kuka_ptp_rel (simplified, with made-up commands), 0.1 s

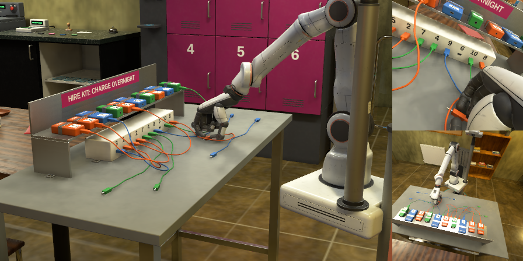R joints -6 0 130 34 19 -38, 560 128 817, -3 17 -98, 99 16 0, 6, tips 24 47 154, 25 87 156, 8 62 106, -14 57 94, -30 56 84. Torso joints 360. Base. Camera -797 1453 1401, 70 -66 -28, -68 -73 0

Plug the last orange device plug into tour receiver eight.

GRIP(5.4)
SET_thumb({thumb_x 0.1, thumb_y 2.7, thumb_z -0.2})
SET_index({index_x 0.9, index_y -2.6, index_z 0.3})
